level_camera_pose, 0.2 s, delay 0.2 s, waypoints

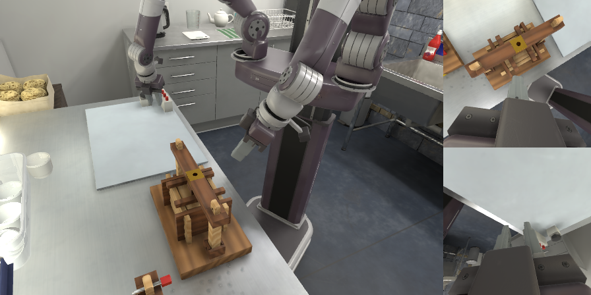R -245 504 1012, 5 93 35, -99 -1 16, 28. L 56 398 533, -44 88 17, 27 -5 96, 0. Base. Camera 673, 2 58 81, 100 -4 0
R439626503505593535401499516028 L514599383456588517527495596000 B500500500

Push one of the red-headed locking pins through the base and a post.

R438630518505590543401499514028 L505600383453587518527495596000
